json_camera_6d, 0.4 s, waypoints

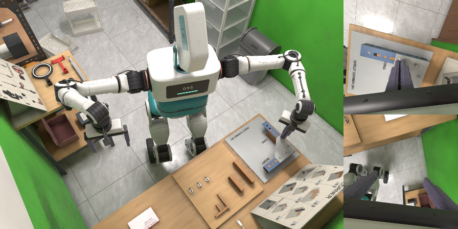R -253 132 1118, -1 54 84, -98 18 -12, 128. L 580 110 1378, -1 54 84, 85 44 -27, 3. Base. Camera 1312, 1 -54 -84
{"right": {"position": [-0.253, 0.132, 1.118], "rotation": [0.215, 0.825, -0.523, -0.977, 0.177, -0.121], "gripper": 0.128}, "left": {"position": [0.580, 0.110, 1.378], "rotation": [0.520, -0.717, 0.464, 0.854, 0.442, -0.274], "gripper": 0.003}, "base": [0.000, 0.000, 0.000]}

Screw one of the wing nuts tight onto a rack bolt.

{"right": {"position": [-0.253, 0.132, 1.118], "rotation": [0.215, 0.825, -0.523, -0.977, 0.177, -0.122], "gripper": 0.128}, "left": {"position": [0.579, 0.111, 1.380], "rotation": [0.328, -0.794, 0.511, 0.945, 0.280, -0.171], "gripper": 0.000}, "base": [0.000, 0.000, 0.000]}
